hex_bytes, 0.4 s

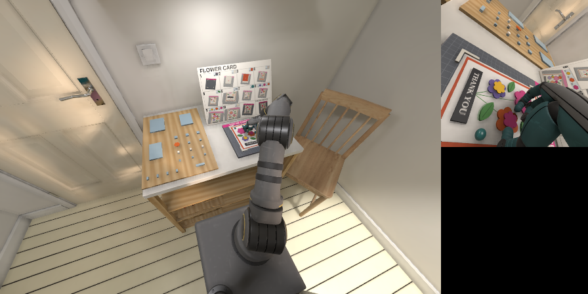R 166 557 567, 2 100 0, -98 2 20, 16, tips 14 19 91, 14 60 92, 6 36 62. Base. Head -18 50. Camera 578, 0 77 64, 100 0 0

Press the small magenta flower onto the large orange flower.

7F77528638BE7FA7FACAA800800800800800800800800800800800800800800
